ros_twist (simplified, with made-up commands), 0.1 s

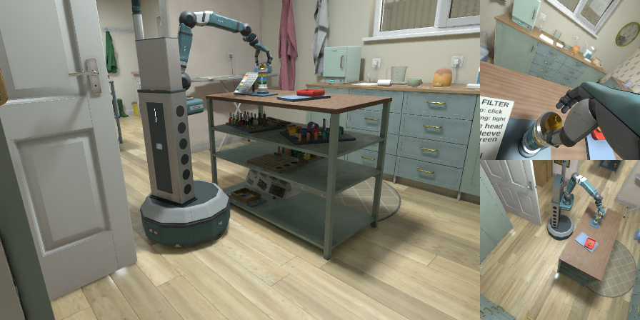R 524 -280 1022, 11 11 -99, 70 -71 0, 49, tips 15 15 125, 21 78 125, 4 79 125. Base. Camera -1295 -1373 1050, 77 55 -30, 57 -82 -4

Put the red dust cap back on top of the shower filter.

twist: {linear: {x: 0.015, y: 0.025, z: 0.145}, angular: {x: 0.00, y: 0.00, z: 0.09}}
gripper: {position: 0.049}
thumb: {thumb_x: 0.000, thumb_y: 0.000, thumb_z: 0.000}
index: {index_x: 0.000, index_y: 0.000, index_z: 0.000}
middle: {middle_x: 0.000, middle_y: 0.000, middle_z: 0.000}
cmd_vel: {linear: {x: 0.000, y: 0.000}, angular: {z: 0.00}}
